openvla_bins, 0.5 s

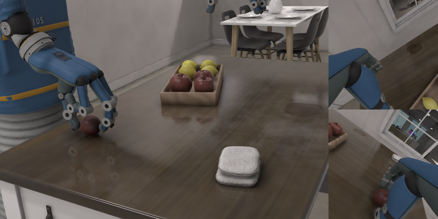R -200 31 1091, 17 94 28, 89 -2 -46, 78, tips 26 23 198, 42 126 200, 11 127 200, -18 65 107. L 255 -373 1480, 6 94 34, -86 -13 49, 154, tips 27 17 196, 37 -167 198, 7 -168 200, -22 -169 194. Camera 429, -6 -94 -34

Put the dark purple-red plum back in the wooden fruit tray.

128 128 128 128 128 128 63 128 137 128 128 114 128 128 116 128 128 128 128 128 128 128 128 128 128 255 128 128 128 128 128 128 128 128 128 128 128 128
